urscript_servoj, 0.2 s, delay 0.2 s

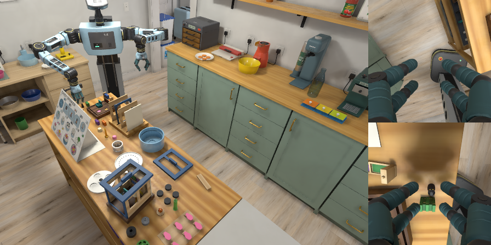R joints 84 50 -105 100 -98 71 21, 468 -222 79, 0 0 -100, -86 -51 0, 30, tips 19 -23 131, 19 23 131, -19 23 131, -19 -23 131. L joints 101 70 -89 117 -82 98 -38, 416 283 279, 0 0 -100, 9 -100 0, 33, tips 19 25 131, 19 -25 131, -19 -26 131, -19 26 131. Torso joints 723. Base. Camera 2093 180 1100, -75 20 -63, 23 97 4
servoj([1.4574, 0.8762, -1.8279, 1.7428, -1.7109, 1.2413, 0.3613]) # right
rq_move(187) # right
set_thumb([0.019, -0.023, 0.131]) # right
set_index([0.019, 0.023, 0.131]) # right
set_middle([-0.019, 0.023, 0.131]) # right
set_ring([-0.019, -0.023, 0.131]) # right
servoj([1.7587, 1.2271, -1.5573, 2.0360, -1.4268, 1.7069, -0.6603]) # left
rq_move(179) # left
set_thumb([0.019, 0.025, 0.131]) # left
set_index([0.019, -0.025, 0.131]) # left
set_middle([-0.019, -0.026, 0.131]) # left
set_ring([-0.019, 0.026, 0.131]) # left
set_torso([0.723])
set_base([0.000, 0.000, 0.0000])

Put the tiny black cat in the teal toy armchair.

servoj([1.4490, 0.8800, -1.8324, 1.7414, -1.7188, 1.2334, 0.3781]) # right
rq_move(186) # right
rq_move(178) # left
set_middle([-0.019, -0.025, 0.131]) # left
set_ring([-0.019, 0.025, 0.131]) # left
set_base([0.000, 0.000, -0.0004])
